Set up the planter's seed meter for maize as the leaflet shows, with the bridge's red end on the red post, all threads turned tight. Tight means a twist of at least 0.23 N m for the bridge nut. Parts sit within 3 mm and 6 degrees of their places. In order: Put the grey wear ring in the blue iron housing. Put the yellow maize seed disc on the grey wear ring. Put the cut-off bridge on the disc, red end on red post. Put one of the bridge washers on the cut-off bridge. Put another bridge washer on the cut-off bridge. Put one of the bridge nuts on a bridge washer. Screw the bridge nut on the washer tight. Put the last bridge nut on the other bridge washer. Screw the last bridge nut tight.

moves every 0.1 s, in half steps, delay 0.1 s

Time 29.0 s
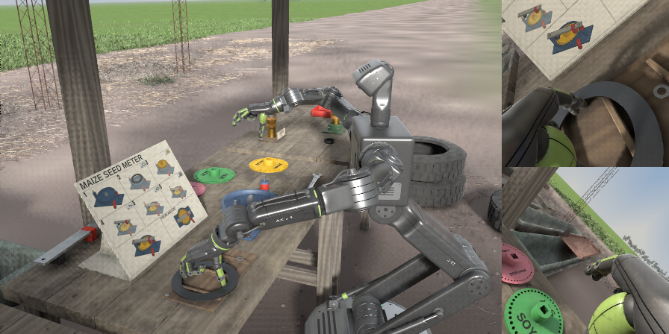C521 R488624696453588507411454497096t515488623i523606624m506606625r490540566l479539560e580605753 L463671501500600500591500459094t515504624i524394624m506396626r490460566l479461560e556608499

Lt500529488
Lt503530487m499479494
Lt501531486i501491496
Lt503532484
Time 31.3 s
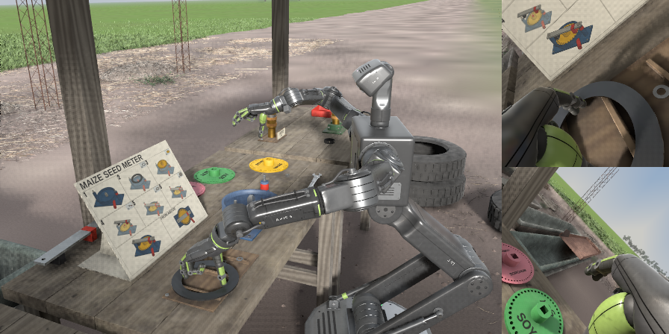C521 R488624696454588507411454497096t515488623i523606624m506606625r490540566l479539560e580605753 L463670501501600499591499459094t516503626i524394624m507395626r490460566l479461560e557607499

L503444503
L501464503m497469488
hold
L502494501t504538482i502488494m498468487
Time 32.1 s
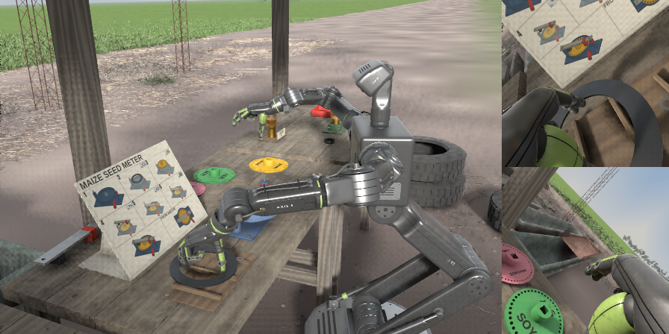C521 R488624696454588507411454497096t515488623i523606624m506606625r490540566l479539560e580605753 L463660501500600500591500459094t517502626i524393624m506394626r490460566l479461560e558604499

L508466509
L512440515500502500500t502539481
L518414523500504500500t503540481m497468487
L520398528t503540480
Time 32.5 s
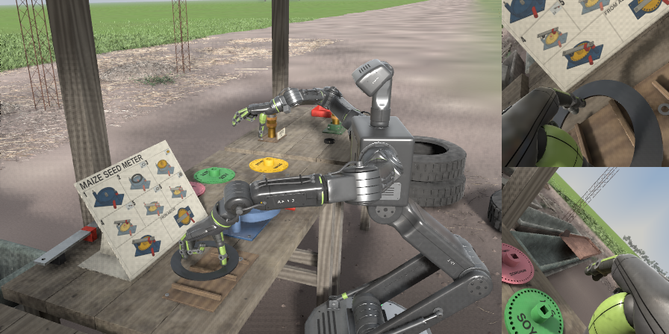C521 R488624696454588507411454497096t515488623i523606624m506606625r490540566l479539560e580605753 L464654503500600500591500459094t516503626i524394624m506395626r490460566l479461560e559602499

L521392530500504500500i502489495
L523392531500504500500
L525392534500504500500i502490495
L527396539500504500500
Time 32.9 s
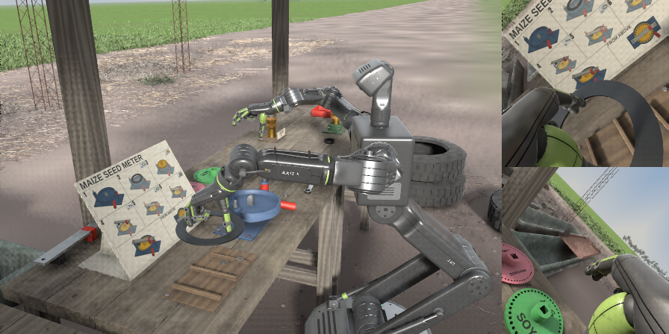C521 R488624696453588507411454497096t515488623i523606624m506606625r490540566l479539560e580605753 L468633509500600500590500456094t516503626i524393624m506395626r490460566l479461560e562596500

L534404549500504500500
L540416564500504500500t503539481
L544432576500504500500
L549448586500504500500
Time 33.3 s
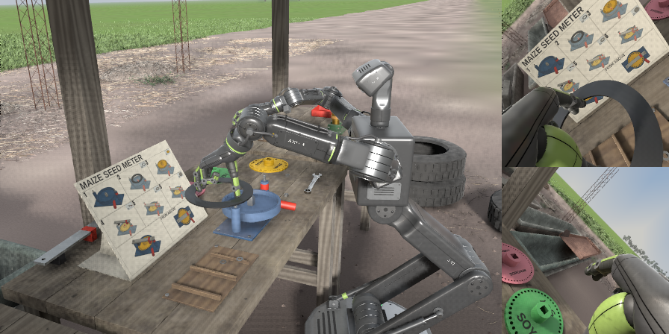C521 R488624696454588507411454497096t515488623i523606624m506606625r490540566l479539560e580605753 L474613519500600500589500454094t516503626i524394624m506395626r490460566l479461560e565588501

L551466593500504500500
L550478597500504500500t504538482i502491496
L545486599501504498500
L539490602501504498500
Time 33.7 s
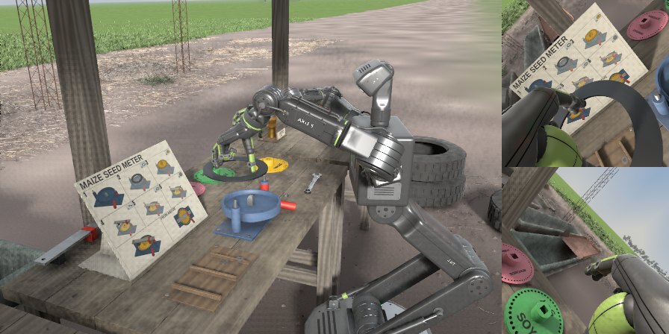C521 R488624696454588507411454497096t515488623i523606624m506606625r490540566l479539560e580605753 L484606539499600499587500451094t516503626i524393624m506395626r490460566l479461560e570585502

L532496606500504500500
L526500606502504501500
L518504609502504501500t504539481
L512510608500504500500
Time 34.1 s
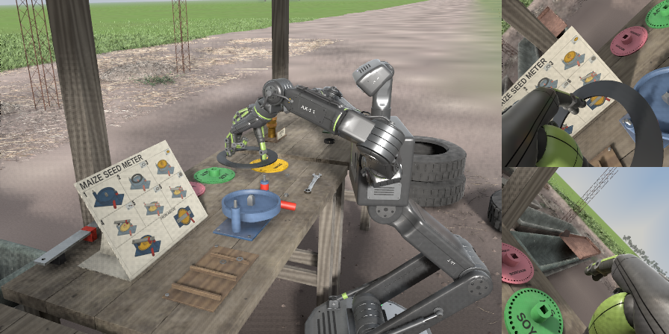C521 R488624696453588507411454497096t515488623i523606624m506606625r490540566l479539560e580605753 L491605561500600499586500449094t516503625i524394624m506395626r490460566l479461560e570578506

L509522604501504498500t504540480
L506534595503504499500m497467486
L504542575502504501500
L503546554i502491496
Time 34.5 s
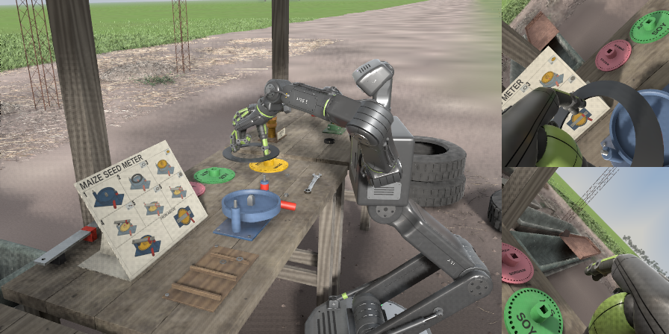C521 R488624697453588507411454497096t515488623i523606624m506606625r490540566l479539560e580605753 L493611583500600499585499447094t516503626i524394624m506395626r490460566l479461560e564569515

L502552537502502501500
L503556528i502491496
L501558522500502500500t503539480
L501560517e472516503
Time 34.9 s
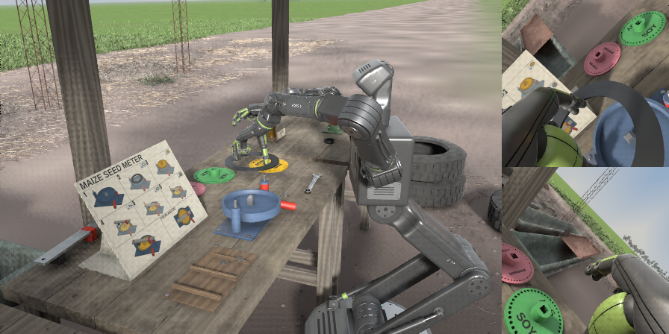C521 R488624697453588507411454497096t515488623i523606624m506606625r490540566l479539560e580605753 L493622593500600500584500445094t516504625i524394624m506396625r490460566l479461560e560567520

L501562515501502503500e468526495
L502562513502504501500e466530495
L502560513e466526499
L502560513e468520506
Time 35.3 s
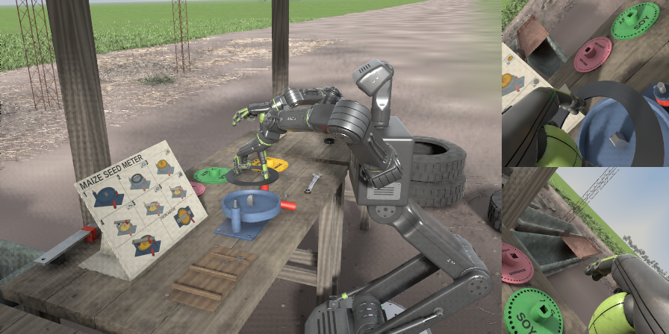C521 R488624697453588507411454497096t515488623i523606624m506606625r490540566l479539560e580605753 L493637597500600500582500443094t516504625i524394624m506396625r490460566l479461560e553571520

L504554514499502502500t503538481m496466487e470520507
L504542512e472526501
L503522505
L502504501502500501500t503538481
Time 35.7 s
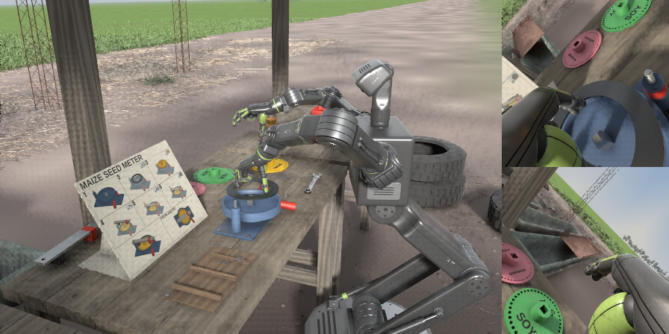C521 R488624697454588507411454497096t515488623i523606624m506606625r490540566l479539560e580605753 L493649600500600499581500442094t516503626i524394624m506395626r490460566l479461560e546576521

L503494499t503538482
L503494499
hold
Lt504538482i502492497
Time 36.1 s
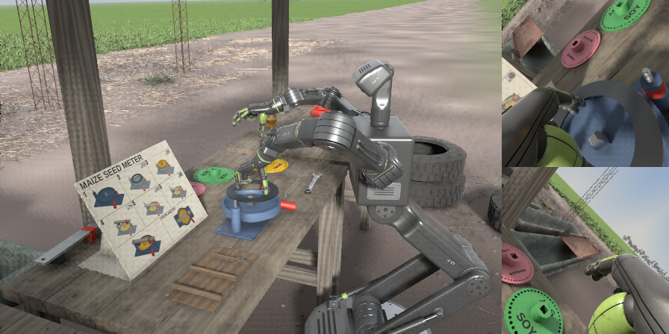C521 R488624697453588507411454497096t515488623i523606624m506606625r490540566l479539560e580605753 L494650600500600500582500442094t516502626i524393624m506395626r490460566l479461560e546577521

hold
L501500498t503539481i502493497m497468486
L497518497t503540480
L495532496i502493497
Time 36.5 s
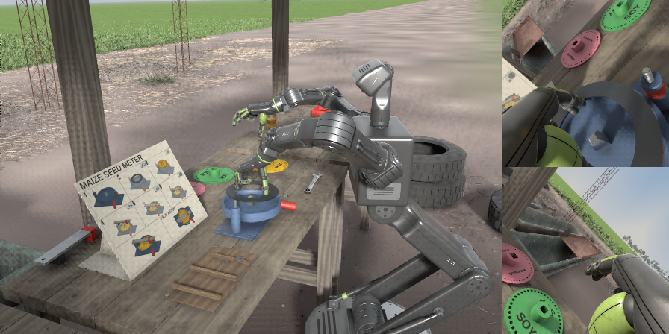C521 R488624697453588507411454497096t515488623i523606624m506606625r490540566l479539560e580605753 L493650600500600500581500442094t515503626i524393624m506395626r490460566l479461560e546577521

L497534497t504539480m498466487
L498530499
L500528500
L503520499t504539481i501493497
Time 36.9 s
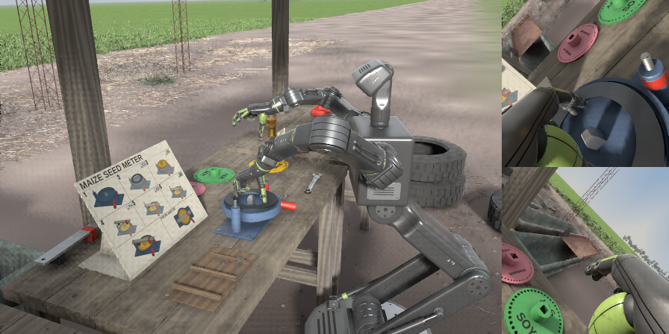C521 R488624697454588507411454497096t515488623i523606624m506606625r490540566l479539560e580605753 L492658600500600500581500442094t516503625i524394624m506395626r490460566l479461560e542580522

L503510499
L503500499t504539481i501495498
Lt504539481i500497499m499467487
Lt504539480i500499499
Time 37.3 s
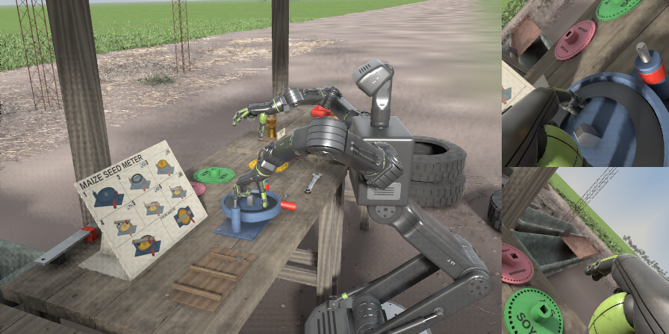C521 R488624697453588507412454497096t515488623i523606624m506606625r490540566l479539560e580605753 L492661600500600500581500442094t516503625i524393623m506395626r490460566l479461560e541581522

Li499500500
Li500502501m499466486
L504500495i499504502
hold
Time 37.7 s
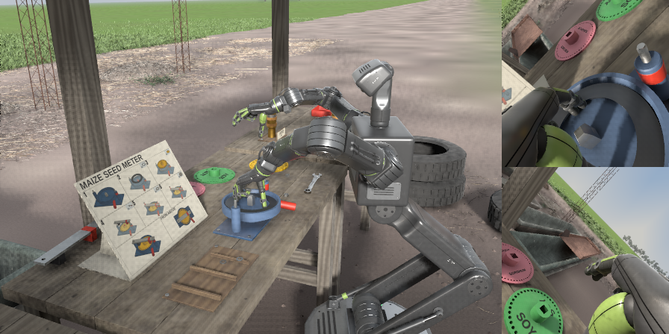C521 R488624697453588507411454497096t515488623i523606624m506606625r490540566l479539560e580605753 L492661600499600500581501442094t516505625i524395624m506397626r490460566l479461560e541581522

Li500499500
Lt504537481i500496499
Lt504536481
hold
Lt502522492i500503501m499480494
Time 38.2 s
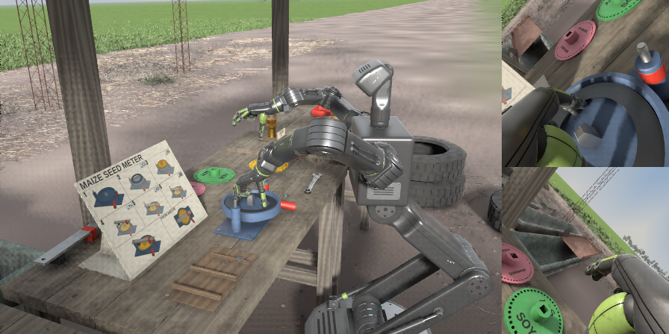C521 R488624697453588507411454497096t515488623i523606624m506606625r490540566l479539560e580605753 L492661600499600500581501442094t516504625i524395625m506396626r490460566l479461560e541581522

Lt500505498i500504501m500498499
Lt499501499i500505501m500502500
Lt499500499i500504500m500504500
Lt499499499i500504499m500505500
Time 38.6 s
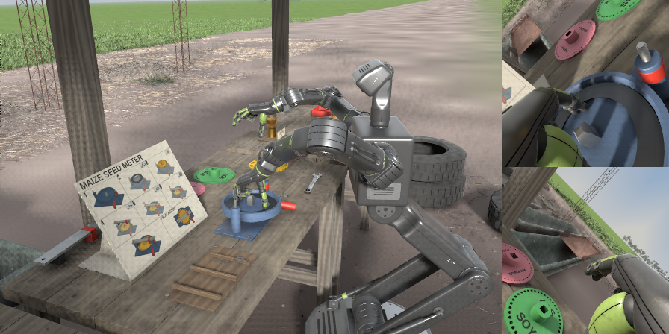C521 R488624697453588507411454497096t515488623i523606624m506606625r490540566l479539560e580605753 L492661600500600500581500442090t516504625i524400626m506396625r490460566l479461560e541581522

Lm500505500
Lt500497500m500502500
Lt500484501i500507501m500509500r500500498l500500498
Lt500501500i500500501m500504500r500500499l500500499
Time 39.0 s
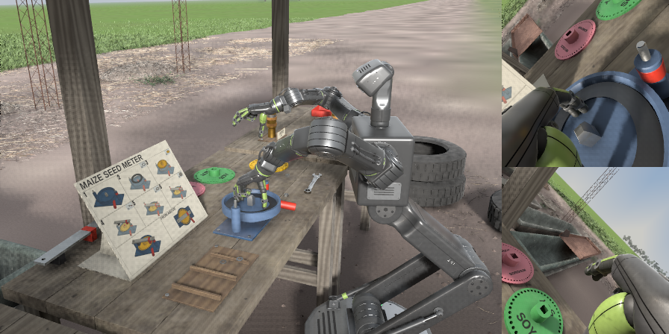C521 R488624697453588507411454497096t515488623i523606624m506606625r490540566l479539560e580605753 L492661599500600500581500442084t515501624i523404625m506400625r490460566l479461560e541581522

Li500498500
Lt500507499r500500501l500500501
hold
Lt500501500m500498500
